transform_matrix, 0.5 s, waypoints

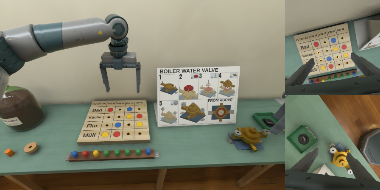R 521 -540 130, 0 0 -100, -75 66 0, 98. L 625 114 208, 0 0 -100, 0 -100 0, 128. Base. Camera 141 2 564, 78 4 -62, 4 -100 0
right matrix: -0.662 -0.749 0.000 0.521 -0.749 0.662 -0.002 -0.540 0.002 -0.001 -1.000 0.130; gripper: 0.098
left matrix: 1.000 0.001 -0.002 0.625 0.001 -1.000 0.002 0.114 -0.002 -0.002 -1.000 0.208; gripper: 0.128
base: 0.000 0.000 0.000

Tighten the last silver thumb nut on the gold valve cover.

right matrix: -0.661 -0.751 -0.001 0.485 -0.751 0.661 0.003 -0.619 -0.002 0.003 -1.000 0.189; gripper: 0.128
left matrix: 1.000 0.001 -0.001 0.625 0.001 -1.000 0.001 0.114 -0.001 -0.001 -1.000 0.209
